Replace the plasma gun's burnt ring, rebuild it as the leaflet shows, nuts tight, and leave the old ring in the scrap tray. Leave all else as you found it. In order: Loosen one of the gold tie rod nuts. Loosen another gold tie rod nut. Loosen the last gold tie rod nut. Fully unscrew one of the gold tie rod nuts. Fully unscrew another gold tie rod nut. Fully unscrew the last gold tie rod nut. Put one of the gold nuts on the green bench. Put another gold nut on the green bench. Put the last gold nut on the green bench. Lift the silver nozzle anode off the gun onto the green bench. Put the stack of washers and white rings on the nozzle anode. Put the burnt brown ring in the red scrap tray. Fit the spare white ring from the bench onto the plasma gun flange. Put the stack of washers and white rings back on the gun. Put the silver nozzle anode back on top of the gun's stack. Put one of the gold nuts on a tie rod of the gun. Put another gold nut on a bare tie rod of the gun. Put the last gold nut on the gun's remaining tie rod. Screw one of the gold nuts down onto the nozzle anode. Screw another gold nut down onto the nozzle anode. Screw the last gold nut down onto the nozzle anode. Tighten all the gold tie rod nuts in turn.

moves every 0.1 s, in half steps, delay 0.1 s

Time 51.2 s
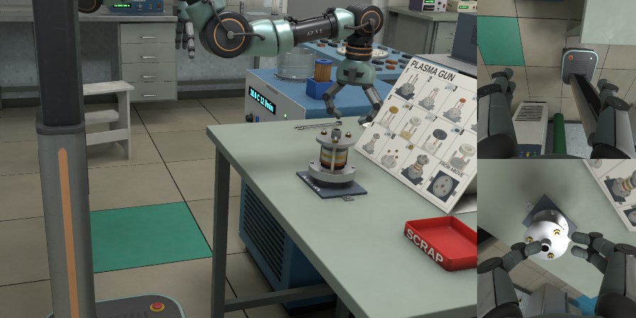C522 R572598563500600500591500459055t500465636i512537640m488537640e495548541 L462583680500600500531500405126t500575645i512426647m488426647e385545684

Rt500470507i500525504m500525504
Rt500478503i500524502m500524502
Rt500486501i500515500m500515500
Rt500492499i500509499m500509499
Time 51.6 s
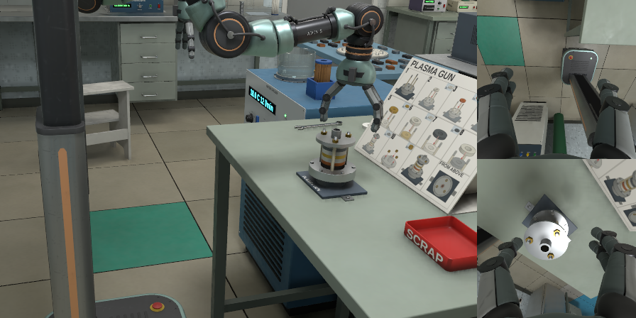C522 R572598563500600500591500459115t500433646i512565647m488565647e495548541 L462583680500600500531500405126t500575645i512426647m488426647e385545684

hold
R497498497500504500500
R490500493500522500500i500501500
R481500485500548500500m500501500
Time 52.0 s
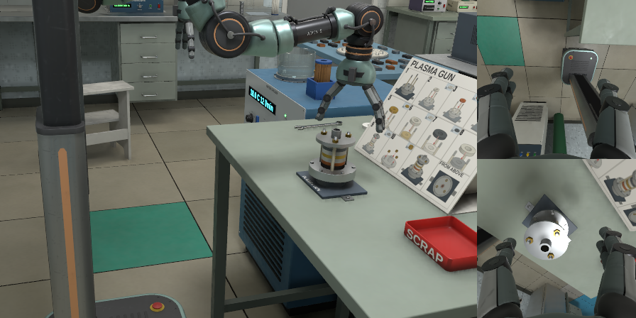C522 R571598563500600500590500457126t500425645i512573646m488573646e495548540 L462583680500600500531500405126t500575645i512426647m488426647e385545684

R469498477500576500500
R460498471500598500500
R457500468500608500500
R457500468500608500500
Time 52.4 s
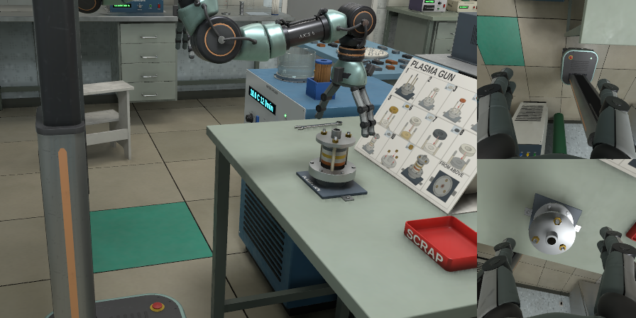C522 R564599558500600501549501413126t500425645i512574647m488574646e488552534 L462583680500600500531500405126t500575645i512426647m488426647e385545684

R458500470500606500500
R458500470499606502500
R467508476500586500500
R476518480500562500500
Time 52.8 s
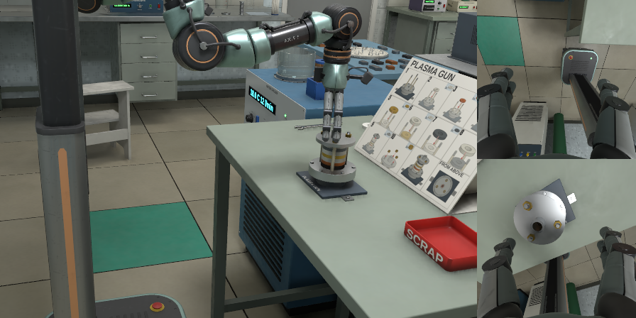C522 R556599552500600500473500404126t500425645i512574647m488574646e481554526 L462583680500600500531500405126t500575645i512426647m488426647e386545684

R487528490502534501500
R493532497
R488522497
R483506494498494499500
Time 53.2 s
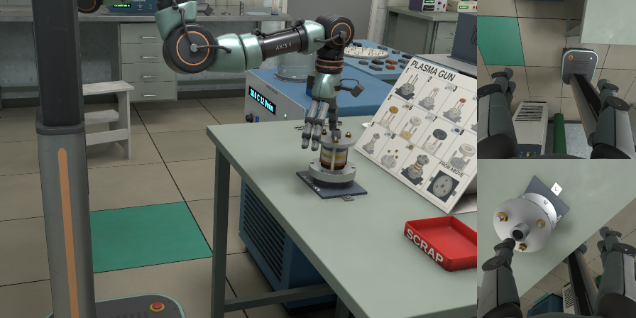C522 R553605550500600501453501412126t500425645i512574647m488574646e478554525 L462583680500600500531500405126t500575645i512426647m488426647e386545684

R503500493498462499500
R530500492500426500500
R543500497499408502500
R543500502499404502500t500503502
